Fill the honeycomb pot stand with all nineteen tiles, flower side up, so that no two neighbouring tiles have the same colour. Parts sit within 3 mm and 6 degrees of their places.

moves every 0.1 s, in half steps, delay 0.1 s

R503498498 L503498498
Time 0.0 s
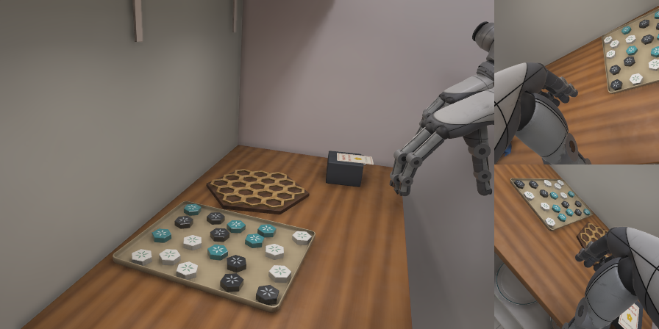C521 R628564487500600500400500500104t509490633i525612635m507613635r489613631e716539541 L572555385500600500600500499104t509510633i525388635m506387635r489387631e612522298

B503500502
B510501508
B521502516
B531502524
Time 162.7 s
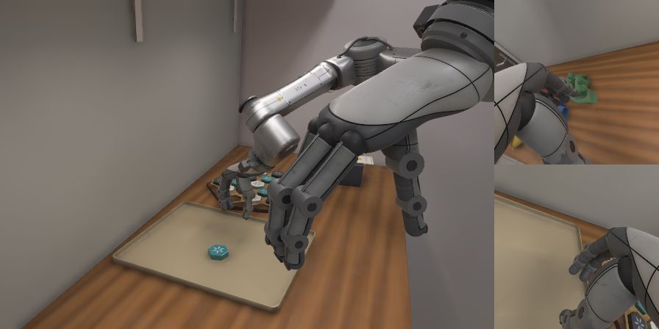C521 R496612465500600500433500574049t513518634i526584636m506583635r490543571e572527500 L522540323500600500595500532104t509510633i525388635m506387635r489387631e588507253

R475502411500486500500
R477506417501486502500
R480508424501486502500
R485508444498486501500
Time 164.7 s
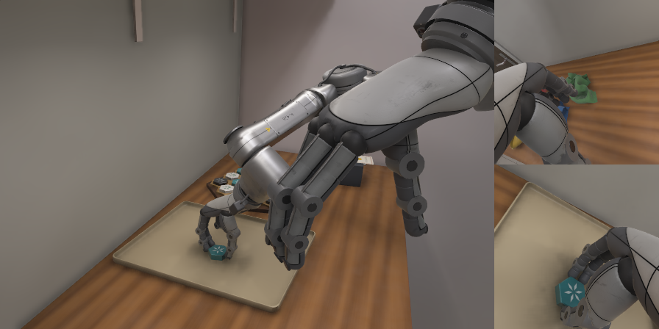C521 R489622441500600500421500562038t514522634i526576636m506577635r490543571e561539489 L522540323500600500595500532104t509510633i525388635m506387635r489387631e588507253

R502488499t500505500i500497500r500500499
R503478500t501509499i499495499m500498499r500500497
R502468503500502500500t501508499
R504464512500506500500t501508499i499495499m500496499r500500497
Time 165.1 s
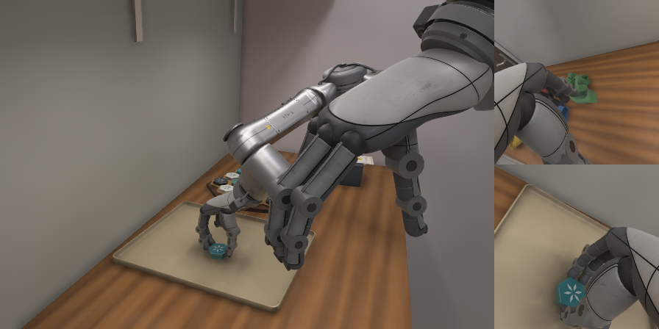C521 R489619441500600500421500562037t514523634i525575636m506576635r490543569e562537489 L522540323500600500595500532104t509510633i525388635m506387635r489387631e588507253

R506464531500512500500t501508499r500500497
R508472554500518500500t500508498r500500497
R510482583502520499500t500508498i500495499r500500497
R510488600500520500500
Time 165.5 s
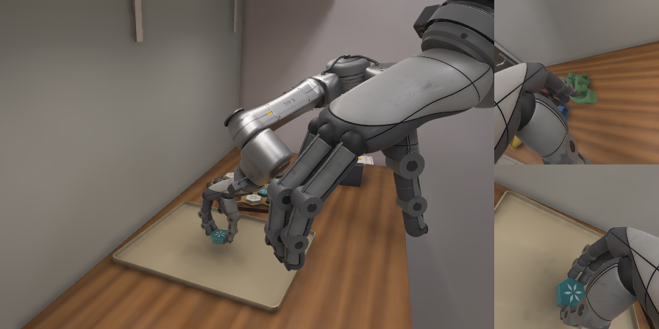C521 R489613449500600500428500569037t514523634i525575636m506576635r490543566e565532494 L522540323500600500595500531104t509510633i525388635m506387635r489387631e588507253

R513492610500520500500t500508499r500501498
R513496613500520500500
R512498612500520500500
R512496612503520500500t500508499r499501499
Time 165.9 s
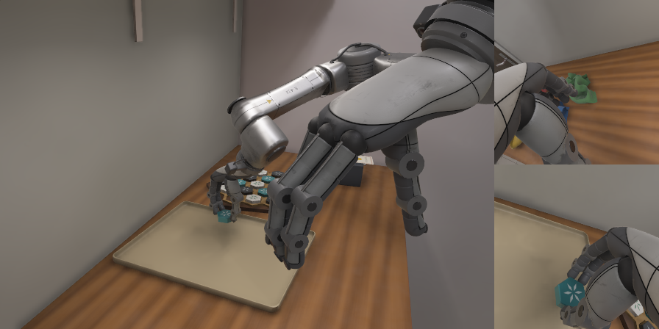C521 R492613473500600499438501579037t514522634i526575635m507576635r490544563e573525501 L522539323500600500595500531104t509510633i525388635m506387635r489387631e588507253

R512498612503520500500
R513500610501520502500
R512502599500520500500
R512504582500520500500
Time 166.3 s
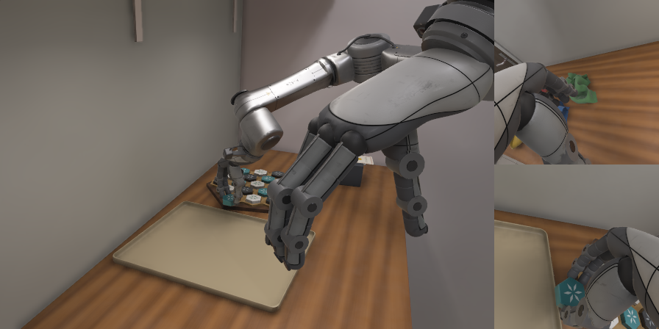C521 R494613496500600500450500587037t514522634i526575635m507576635r489545563e579521505 L522540323500600500595500532104t509510633i525388635m506387635r489387631e588507253

R508506557501518502500
R505504536501516502500
R505502516
R504498505502504499500
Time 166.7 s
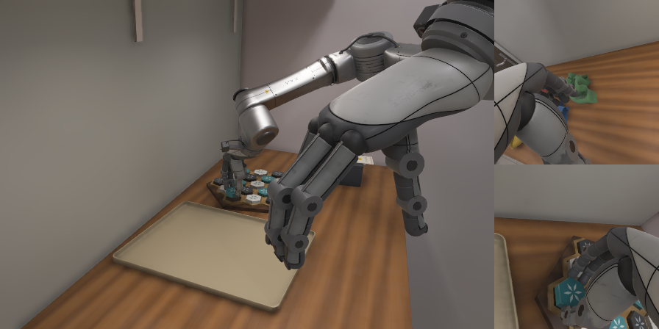C521 R495615507500600500461500592037t514522634i526575635m507576635r489545563e579522505 L522540323500600500595500532104t509510633i525388635m506387635r489387631e588507253

hold
hold
R503506498500502503500
R502514499498506504500t500506499i500497499m500498499
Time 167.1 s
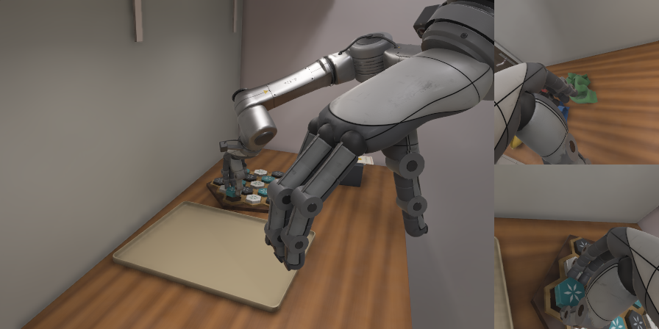C521 R495615507500600500462500593037t514522634i526575635m507576635r489545563e579523505 L522540323500600500595500532104t509510633i525388635m506387635r489387631e588507253

R502516499t500502500i500499500m500499500
R502510499t500499500i500501500m500501500
R503506498
Rt500499500i500501500m500501500
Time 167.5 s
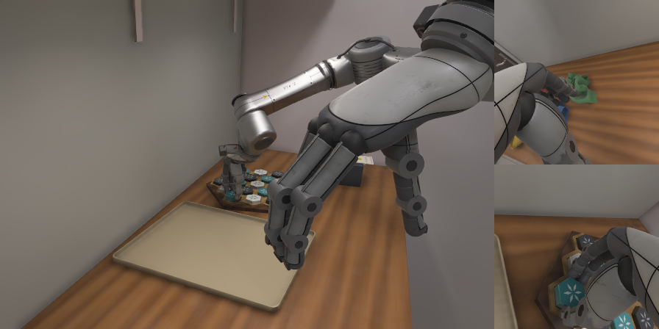C521 R495618507499600499465500594038t514521634i526576636m507576635r489545563e579524505 L522540323500600500595500532104t509510633i525388635m506387635r489387631e588507253

Rt500499500i500501500m500501500
R503496500t500498500i500503500m500503500
R503494500i500502500
R503492500t500500499
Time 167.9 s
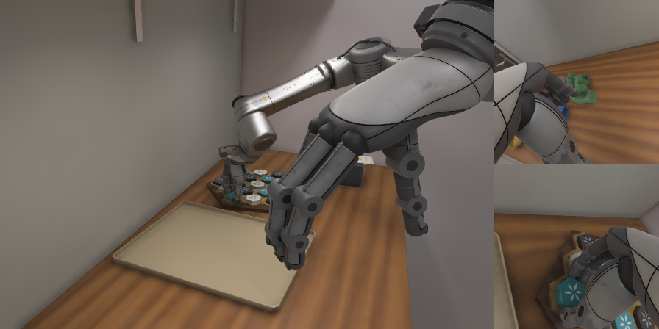C521 R495619507499600499465500594042t514520634i526578636m507578635r489545563e579525505 L522540323500600500595500532104t509510633i525388635m506387635r489387631e588507253

Rt500501500
Ri500502500m500501500r500499503
R502496499r500499506
Rr500499506
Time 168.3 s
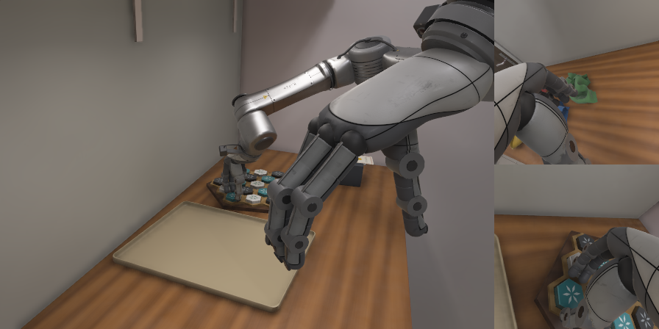C521 R495618507499600499465500594043t514520634i526580636m507580635r489544564e579524505 L522540323500600500595500532104t509510633i525388635m506387635r489387631e588507253

R503494498r501499505
R503486498
R502474499t500499500i499502500m500502500
R499464496t499495500i499505500m500505500r500500501
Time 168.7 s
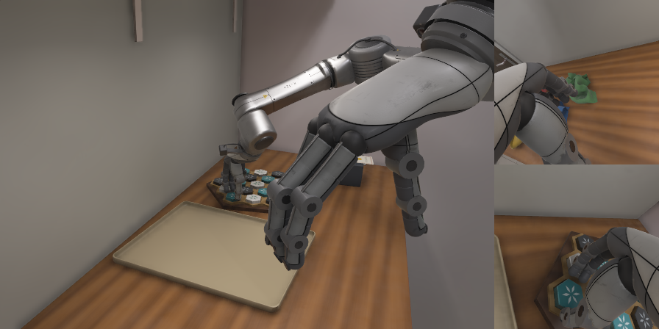C521 R495616507499600500465500594044t514520634i526581636m507581635r490543570e579523505 L522540323500600500595500532104t509510633i525388635m506387635r489387631e588507253

R494460489t499492500i500508500m500508500
R479462476t498490500i500510500m500510500
R465468461t498489500i500511500m500511500
R457478453t498489500i500511500m500511500
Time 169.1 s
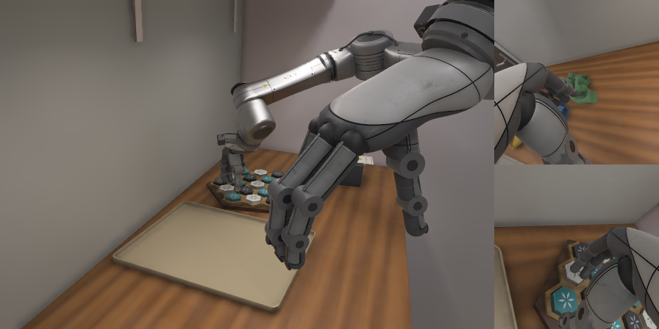C521 R491609504499600499465500594064t512511634i526591636m507591635r489543571e577522503 L523539323500600500595500532104t509510633i525388635m506387635r489387631e588507253

R455486451t498489500i500510500m500511500
R457488453t498490500i500510500m500510500
R457486453t498490499i500509500m500510500
R457480453t499491499i500506500m500509500
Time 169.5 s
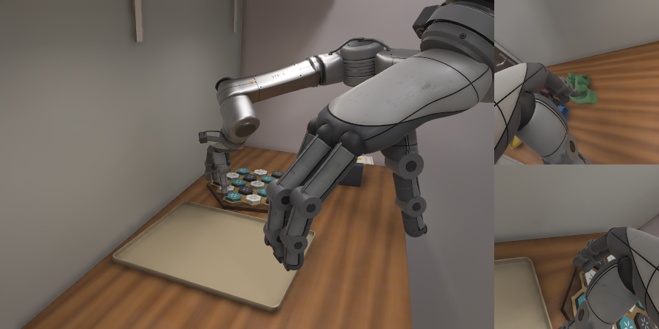C521 R482607494499600499465500594092t510497634i526606636m507605635r489543571e569526498 L522540323500600500595500532104t509510633i525388635m506387635r489387631e588507253

R459474456i500505499
R467472463
R479474473
R492484486
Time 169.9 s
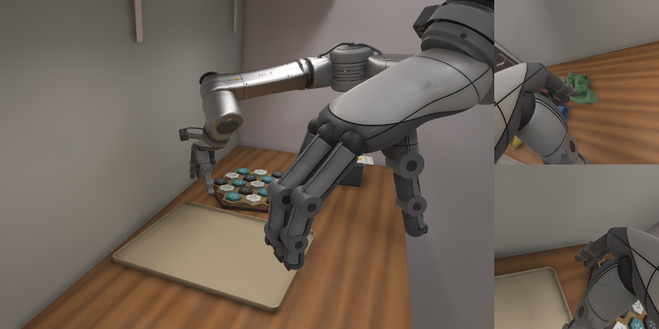C521 R473602486499600499465500594104t509490633i526612635m507612635r489543571e563528492 L522540323500600500595500532104t509510633i525388635m506387635r489387631e588507253

hold
hold
hold
hold
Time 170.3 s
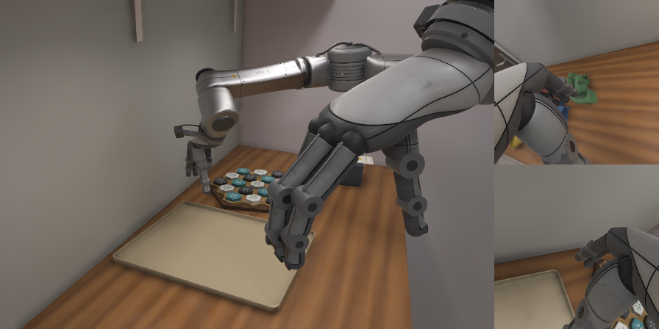C521 R473601485499600499465500594104t509490633i526612635m507612635r489543571e562527492 L522539323500600500595500532104t509510633i525388635m506387635r489387631e588507253

hold
hold
hold
hold
